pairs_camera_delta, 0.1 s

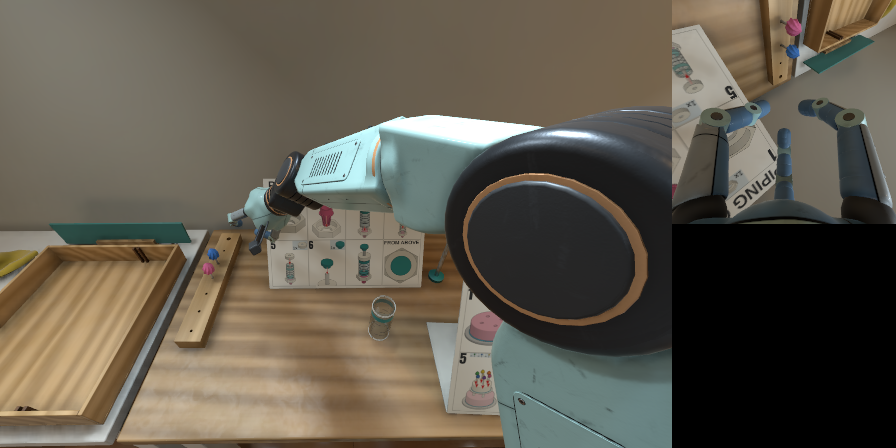R -194 -5 629, -58 25 78, -57 -81 -16, 37, tips 0 -27 146, 23 14 146, -23 13 147. Base. Head -6 42. Camera 1446, 0 -74 -67

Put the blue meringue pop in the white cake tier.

position x=-49 y=+9 z=+19 rotation rx=+2.0 ry=-3.8 rz=-2.8 grip=+1 thumb thumb_x=+0 thumb_y=+1 thumb_z=+0 index index_x=+0 index_y=+0 index_z=+0 middle middle_x=+0 middle_y=+0 middle_z=+0 | base forward=+0 left=+0 turn_left=+0.0
